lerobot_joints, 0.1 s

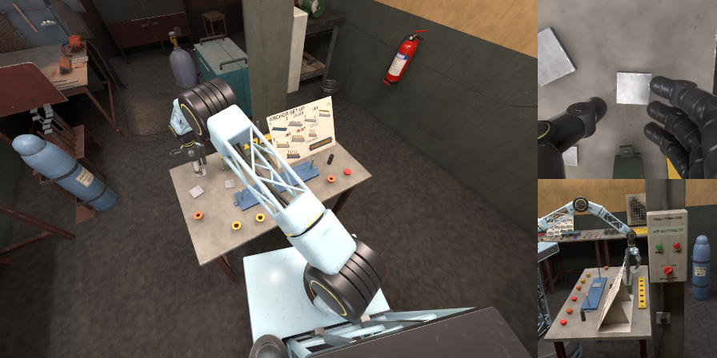R joints -32 62 -2 72 2 48 25, 763 425 66, -2 -1 -100, 100 8 -2, 45, tips 0 -35 175, 30 33 178, 0 33 178, -30 32 178. Torso joints 608. Camera 12 190 929, 57 -12 -82, -20 -98 0
{"j1.pos": -32.0, "j2.pos": 61.5, "j3.pos": -1.7, "j4.pos": 71.7, "j5.pos": 2.3, "j6.pos": 47.7, "j7.pos": 25.2, "grip.pos": 29, "thumb_x.pos": 0.0, "thumb_y.pos": -35.3, "thumb_z.pos": 175.5, "index_x.pos": 30.3, "index_y.pos": 32.6, "index_z.pos": 177.9, "middle_x.pos": 0.0, "middle_y.pos": 32.7, "middle_z.pos": 177.8, "ring_x.pos": -30.3, "ring_y.pos": 32.1, "ring_z.pos": 177.7, "t1.pos": 607.9}

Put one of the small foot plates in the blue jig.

{"j1.pos": -31.9, "j2.pos": 62.7, "j3.pos": -1.6, "j4.pos": 70.7, "j5.pos": 2.3, "j6.pos": 46.8, "j7.pos": 25.1, "grip.pos": 30, "thumb_x.pos": 0.0, "thumb_y.pos": -35.9, "thumb_z.pos": 175.3, "index_x.pos": 30.3, "index_y.pos": 33.5, "index_z.pos": 177.8, "middle_x.pos": 0.0, "middle_y.pos": 33.6, "middle_z.pos": 177.7, "ring_x.pos": -30.3, "ring_y.pos": 32.4, "ring_z.pos": 177.8, "t1.pos": 608.0}
